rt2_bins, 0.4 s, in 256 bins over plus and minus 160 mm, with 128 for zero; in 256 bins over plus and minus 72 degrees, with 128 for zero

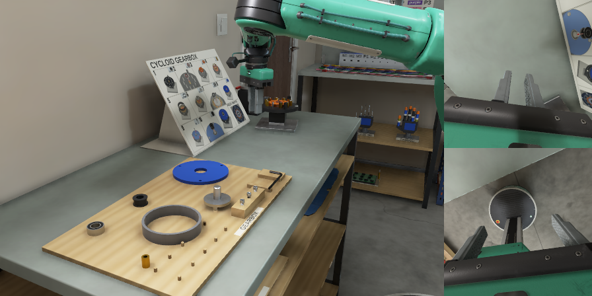R 347 -139 377, 0 1 -100, 0 -100 -1, 110. L 611 170 124, 0 0 -100, 92 -40 0, 23. Base. Camera -23 1126 403, 59 -74 -33, -78 -62 0

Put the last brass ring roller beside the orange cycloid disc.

0 128 129 128 128 128 128 0 103 200 123 128 128 137 202 128 128 128
